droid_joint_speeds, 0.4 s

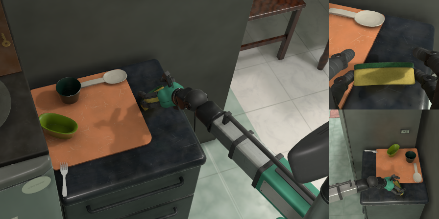R joints -63 92 77 2 -37 87, 433 753 68, 35 72 -60, 90 -43 0, 83, tips 18 -50 147, 18 49 146, -18 51 146, -18 -52 147. Torso joints 706. Camera -666 344 1534, 57 19 -80, 40 -91 7

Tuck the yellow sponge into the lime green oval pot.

[0.00, 0.005, 0.005, 0.00, 0.02, 0.00, 0.46, 0.000, 0.000, 0.000, 0.000, 0.007, 0.001, 0.000, 0.010, -0.001, 0.000, -0.004, 0.000, -0.002]
